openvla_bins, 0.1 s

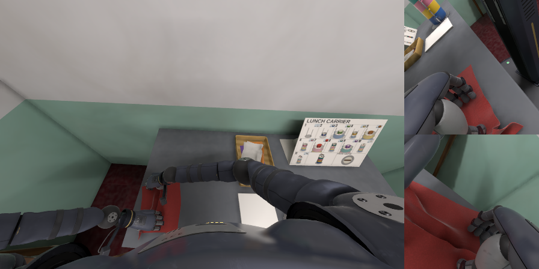R -243 293 735, -3 58 81, -100 -7 1, 50, tips 15 14 125, 21 79 126, 4 79 125, -12 80 122, -27 82 109. L -234 431 637, 3 58 81, -100 -4 6, 46, tips 15 -14 124, 21 -74 125, 4 -76 125, -13 -74 122, -28 -76 109. Base. Head -9 54. Camera 784, 0 -58 -81

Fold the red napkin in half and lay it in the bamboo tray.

128 128 128 128 128 128 139 128 128 128 128 128 128 128 128 128 128 128 128 128 128 128 129 128 128 128 128 128 92 128 126 128 128 130 128 128 129 128 128 130 128 128 130 128 128 128 128 128 128
